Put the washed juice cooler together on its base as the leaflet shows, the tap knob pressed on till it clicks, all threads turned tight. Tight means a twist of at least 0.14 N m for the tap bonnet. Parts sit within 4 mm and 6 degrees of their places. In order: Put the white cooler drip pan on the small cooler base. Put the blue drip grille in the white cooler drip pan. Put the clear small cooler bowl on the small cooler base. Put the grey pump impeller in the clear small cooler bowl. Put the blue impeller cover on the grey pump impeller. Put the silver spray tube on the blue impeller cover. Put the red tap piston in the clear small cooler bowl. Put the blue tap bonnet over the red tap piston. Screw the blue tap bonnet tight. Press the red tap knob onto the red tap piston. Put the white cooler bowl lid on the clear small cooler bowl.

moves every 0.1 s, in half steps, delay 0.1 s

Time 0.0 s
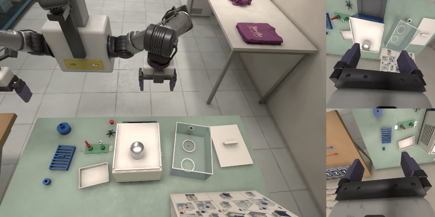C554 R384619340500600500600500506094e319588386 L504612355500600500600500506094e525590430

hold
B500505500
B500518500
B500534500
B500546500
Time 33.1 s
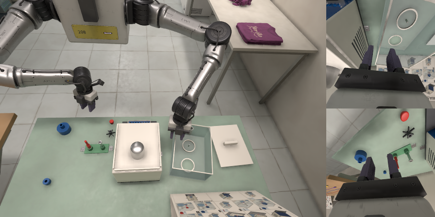C554 R421682376493598480594500466034e347615366 L531681340497598480599500487036e565597413

L498548490
L500534494
L500522494
L501520496
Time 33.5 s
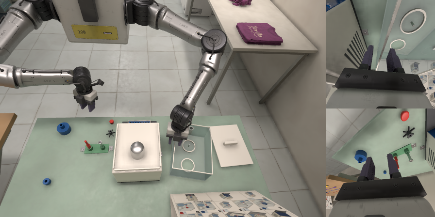C554 R421682376493598480594500466034e347615366 L530691338497598480599500487036e562602409

L501518496e494506492
L498518496e492500491
L498516496
L500514497
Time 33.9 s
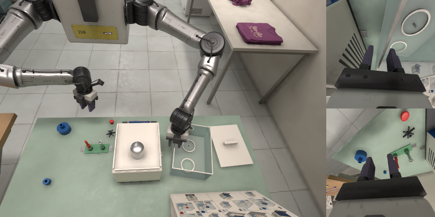C554 R421682376493598480594500466034e347615366 L530695337497598480599500487036e561604407

L501510498
L500504500
hold
hold
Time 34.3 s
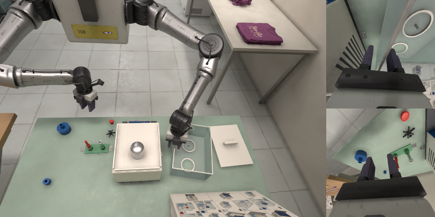C554 R421682376493598480594500466034e347615366 L530697336497598480599500487036e560605406

hold
L500500500500500500464
hold
hold
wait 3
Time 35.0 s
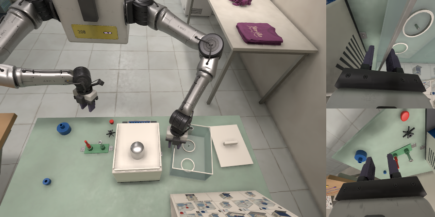C554 R421682376493598480594500466034e347615366 L530697336497598480599500487028e560605406

hold
hold
hold
hold
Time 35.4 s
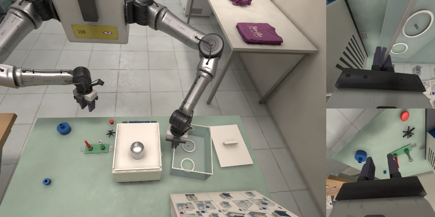C554 R421682376493598480594500466034e347615366 L530697336497598480599500487003e560605406

L500486500
L500462500
L504432495498498499500
L506408490
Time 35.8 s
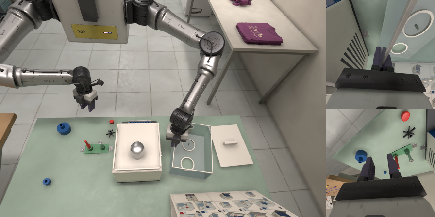C554 R420682376493598480594500466034e347615366 L530692337496598480599502487003e561604407

L500394487498496496500e511450518
L490388487498496496500e507450511
L482388487498496499500e502450507
L472388487498496499500
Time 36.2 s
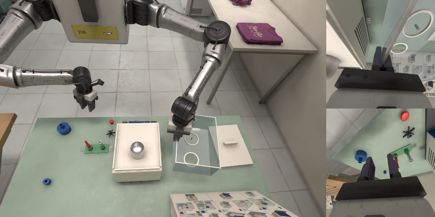C554 R421681376493598480594500466034e347615366 L529670335497598480600501490003e564595411

L464392487498494496500
L454394489498494496500
L443400490498494499500
L433406492498494499500e473450477
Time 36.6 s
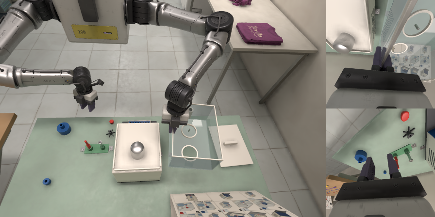C554 R420682376493598480594500466034e347615366 L520648333498598480600501496003e562585411

L424414493498494496500e465450470
L417420492498494496500e459450468
L409430496500494497500e453456462
L405442497500494497500e447458460
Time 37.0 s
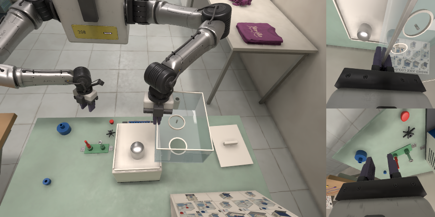C554 R421682376493598480594500466034e347615366 L503631332499598479600501502003e556575405

L400456496498496499500e440462456
L395468497498496499500e434468454
L393488498e430478450
L395510497498498496500e426490447
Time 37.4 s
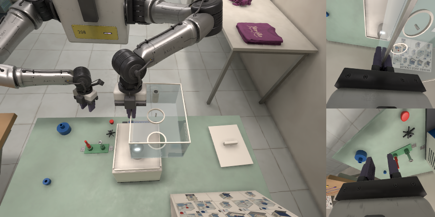C554 R421682376493598480594500466034e347615366 L481623331500598479600502506003e543568396

L416534496e437500457
L449550498
L479548500
L494530500
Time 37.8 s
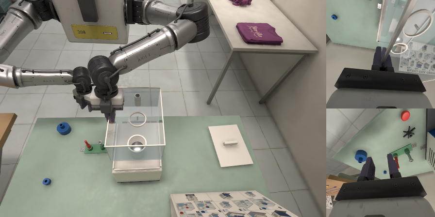C554 R420682376493598480594500466034e347615366 L465631331500598479600502507003e531568387

L501512498
L501502498
L501498498501500496500
L503498500
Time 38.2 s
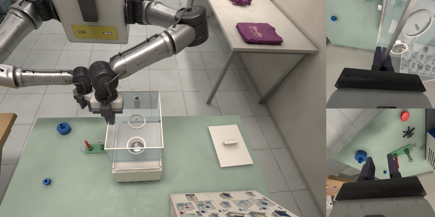C554 R421682376493598480594500466034e347615366 L465634331500598479600501507003e530571386

hold
L502498501500500494500
L500496500
hold
